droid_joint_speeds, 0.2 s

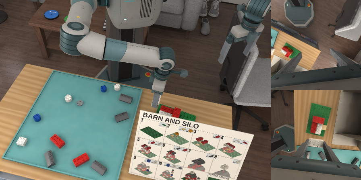R joints 103 18 -103 95 -78 80 16, 598 -29 136, -1 0 -100, 86 -52 -1, 63. L joints 114 55 -93 106 108 -102 61, 549 331 288, 0 0 -100, -15 99 0, 128. Torso joints 615. Base. Camera 1213 -349 1064, -58 20 -79, 26 96 6

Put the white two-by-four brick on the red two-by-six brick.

[-0.14, -0.45, 0.00, -0.62, -0.01, 0.01, 0.06, 0.59, 0.00, 0.00, 0.00, 0.00, 0.00, 0.00, 0.01, 0.00, 0.000, 0.000, 0.000, 0.00]
